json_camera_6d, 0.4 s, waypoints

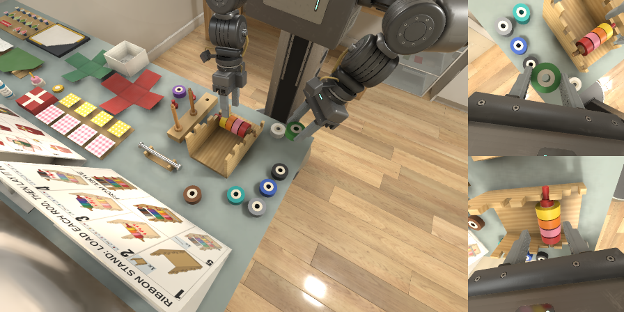R -10 -145 695, 2 73 69, 42 -63 65, 58. L 157 -68 588, -47 53 70, -16 -84 52, 47. Camera 1437, 3 -53 -84
{"right": {"position": [-0.010, -0.145, 0.695], "rotation": [-0.905, -0.281, 0.318, 0.425, -0.626, 0.654], "gripper": 0.058}, "left": {"position": [0.157, -0.068, 0.588], "rotation": [-0.865, -0.134, -0.483, -0.163, -0.836, 0.524], "gripper": 0.047}}

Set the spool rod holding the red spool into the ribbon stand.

{"right": {"position": [-0.080, -0.208, 0.685], "rotation": [-0.996, 0.047, -0.074, -0.087, -0.640, 0.763], "gripper": 0.063}, "left": {"position": [0.098, -0.104, 0.607], "rotation": [-0.866, -0.135, -0.482, -0.163, -0.835, 0.525], "gripper": 0.038}}
